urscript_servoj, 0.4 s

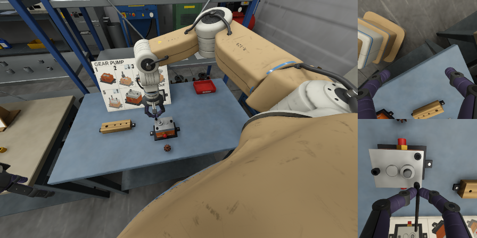R joints 99 24 -111 88 -69 5 95, 446 -217 123, 7 2 -100, 51 86 6, 1, tips 0 -8 145, 0 9 146. L joints 114 29 -116 102 -71 17 12, 401 236 191, 1 -2 -100, 86 50 0, 97, tips 0 57 146, 0 -56 146. Torso joints 597. Base. Head -41 52. Camera 74 -49 599, 46 -40 -79, -66 -75 0
servoj([1.7334, 0.4167, -1.9453, 1.5338, -1.2116, 0.0958, 1.6548]) # right
rq_move(253) # right
set_thumb([0.000, -0.008, 0.145]) # right
set_index([0.000, 0.009, 0.146]) # right
servoj([1.9873, 0.5066, -2.0215, 1.7854, -1.2337, 0.2913, 0.2090]) # left
rq_move(60) # left
set_thumb([0.000, 0.057, 0.146]) # left
set_index([0.000, -0.056, 0.146]) # left
set_torso([0.597])
set_base([0.000, 0.000, 0.0000])
set_head([-0.7204, 0.9099])

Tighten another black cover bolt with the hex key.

servoj([1.7325, 0.4169, -1.9456, 1.5348, -1.2109, 0.0939, 1.6559]) # right
rq_move(234) # right
set_thumb([0.000, -0.013, 0.145]) # right
set_index([0.000, 0.014, 0.146]) # right
servoj([1.9875, 0.5068, -2.0213, 1.7864, -1.2339, 0.2911, 0.2096]) # left
set_base([0.000, 0.000, 0.0003])
set_head([-0.7192, 0.9098])
